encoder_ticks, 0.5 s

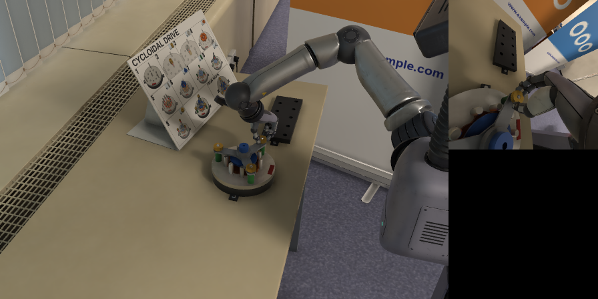R joints 128 45 35 95 103 99 -20, 447 -311 94, 0 1 -100, -59 -81 -1, 18, tips 10 24 104, 21 54 105, 5 53 104, -8 34 51. Torso joints 753. Base. Camera 233 772 903, 23 -76 -61, -96 -29 0
3504,2555,2446,3128,3223,3170,1817,18,10,24,104,21,54,105,5,53,104,-8,34,51,753,0,0,2048

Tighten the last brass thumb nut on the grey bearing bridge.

3411,2555,2460,2858,3579,3230,2274,3,18,50,93,18,41,100,5,42,99,-8,35,48,753,0,0,2048
